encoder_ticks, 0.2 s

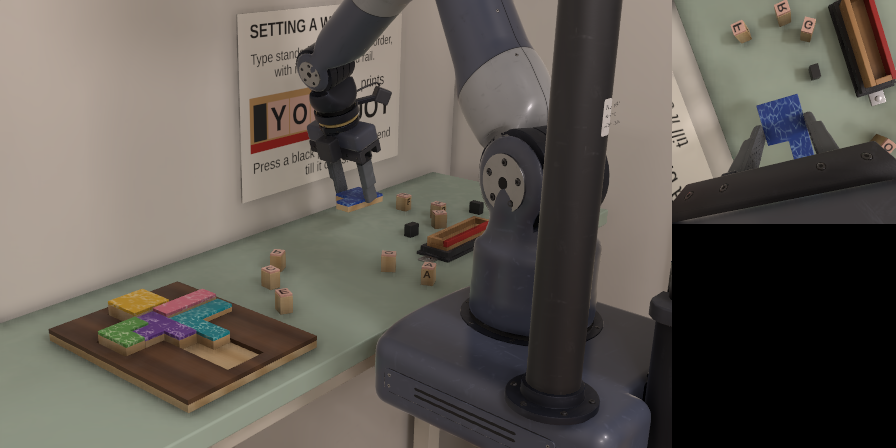R joints 13 40 88 -24 49 -88, 506 -176 80, 1 -32 -95, -100 -1 0, 54. Torso joints 494. Camera -434 845 496, 66 -68 -32, -72 -70 1
2199,2506,3054,1774,2606,1046,54,494

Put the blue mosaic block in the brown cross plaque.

2137,2484,3097,1782,2640,1209,48,494
